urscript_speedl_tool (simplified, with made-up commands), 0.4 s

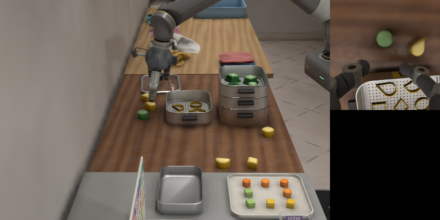R -56 680 1797, -17 98 8, 12 -6 99, 48, tips 0 -37 176, 30 125 156, 0 35 178, -30 125 157. Base. Camera 788, -1 39 92, 100 2 0

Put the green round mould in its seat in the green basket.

speedl(in_tool([0.074, -0.004, 0.108, -0.05, 0.04, 0.35]), a=5)
rq_move(174)
set_thumb([0.000, 0.000, 0.000])
set_index([0.000, 0.000, 0.000])
set_middle([0.000, 0.000, 0.000])
set_ring([0.000, 0.000, 0.000])
set_base([0.000, 0.000, 0.000])
